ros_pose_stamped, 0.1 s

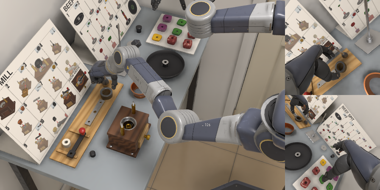R 556 -400 215, 1 0 -100, 94 35 1, 96, tips 15 -12 123, 21 106 124, 4 106 125, -13 107 122, -28 104 102. L 678 -56 81, 0 0 -100, -99 16 0, 55, tips 15 -12 125, 24 -82 126, 6 -82 125, -10 -40 66, -21 -39 60. Base. Camera 193 744 1127, 25 -59 -77, -93 -38 -1
right_pose: {position: {x: 0.5555, y: -0.4002, z: 0.2150}, orientation: {x: 0.572, y: 0.820, z: 0.002, w: 0.003}}
right_gripper: {position: 0.0960}
right_thumb: {thumb_x: 0.0150, thumb_y: -0.0121, thumb_z: 0.1231}
right_index: {index_x: 0.0211, index_y: 0.1057, index_z: 0.1242}
right_middle: {middle_x: 0.0040, middle_y: 0.1063, middle_z: 0.1253}
right_ring: {ring_x: -0.0125, ring_y: 0.1067, ring_z: 0.1216}
right_little: {little_x: -0.0281, little_y: 0.1044, little_z: 0.1022}
left_pose: {position: {x: 0.6778, y: -0.0557, z: 0.0811}, orientation: {x: -0.647, y: 0.762, z: -0.001, w: 0.001}}
left_gripper: {position: 0.0551}
left_thumb: {thumb_x: 0.0154, thumb_y: -0.0117, thumb_z: 0.1247}
left_index: {index_x: 0.0242, index_y: -0.0818, index_z: 0.1257}
left_middle: {middle_x: 0.0062, middle_y: -0.0818, middle_z: 0.1254}
left_ring: {ring_x: -0.0098, ring_y: -0.0398, ring_z: 0.0664}
left_little: {little_x: -0.0212, little_y: -0.0392, little_z: 0.0598}
base: {forward: 0.0000, left: 0.0000, turn_left: 0.000}

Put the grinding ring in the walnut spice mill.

right_pose: {position: {x: 0.5556, y: -0.4001, z: 0.2151}, orientation: {x: 0.572, y: 0.820, z: 0.001, w: 0.003}}
right_thumb: {thumb_x: 0.0149, thumb_y: -0.0120, thumb_z: 0.1231}
right_ring: {ring_x: -0.0126, ring_y: 0.1067, ring_z: 0.1216}
left_pose: {position: {x: 0.6775, y: -0.0552, z: 0.0732}, orientation: {x: -0.647, y: 0.762, z: -0.001, w: 0.001}}
left_gripper: {position: 0.0554}
left_thumb: {thumb_x: 0.0154, thumb_y: -0.0115, thumb_z: 0.1247}
left_index: {index_x: 0.0241, index_y: -0.0820, index_z: 0.1257}
left_middle: {middle_x: 0.0062, middle_y: -0.0822, middle_z: 0.1252}
left_ring: {ring_x: -0.0100, ring_y: -0.0401, ring_z: 0.0662}
left_little: {little_x: -0.0214, little_y: -0.0393, little_z: 0.0602}
base: {forward: 0.0002, left: -0.0002, turn_left: 0.000}
